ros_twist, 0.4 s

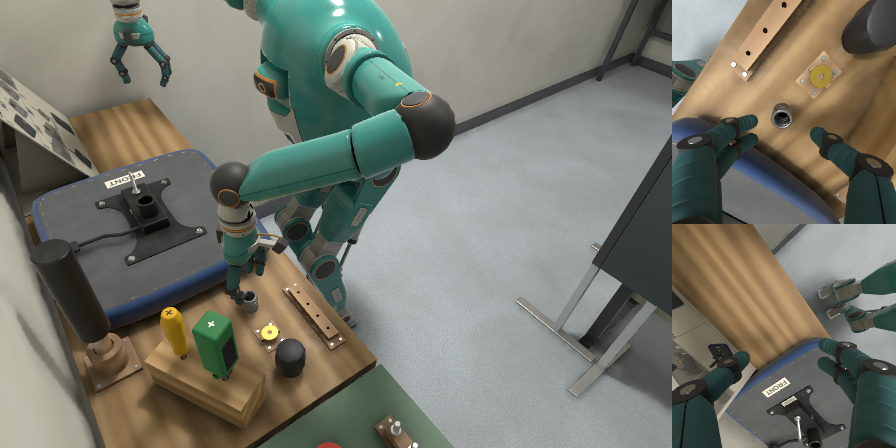R 417 -188 990, 0 -1 -100, -89 46 0, 75, tips 0 -47 145, 12 46 147, -12 46 146. L 393 430 844, 1 0 -100, 67 74 1, 57, tips 0 38 145, 12 -36 146, -12 -37 147. Base. Camera 535 989 1523, -37 -63 -68, -88 48 4

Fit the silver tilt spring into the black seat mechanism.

right_twist: {linear: {x: 0.000, y: 0.000, z: 0.000}, angular: {x: 0.00, y: 0.00, z: 0.00}}
right_gripper: {position: 0.075}
right_thumb: {thumb_x: 0.000, thumb_y: 0.000, thumb_z: 0.000}
right_index: {index_x: 0.000, index_y: 0.000, index_z: 0.000}
right_middle: {middle_x: 0.000, middle_y: 0.000, middle_z: 0.000}
left_twist: {linear: {x: 0.001, y: -0.002, z: -0.018}, angular: {x: 0.00, y: 0.00, z: 0.01}}
left_gripper: {position: 0.058}
left_thumb: {thumb_x: 0.000, thumb_y: 0.000, thumb_z: 0.000}
left_index: {index_x: 0.000, index_y: 0.000, index_z: 0.000}
left_middle: {middle_x: 0.000, middle_y: 0.000, middle_z: 0.000}
cmd_vel: {linear: {x: 0.000, y: 0.000}, angular: {z: 0.000}}
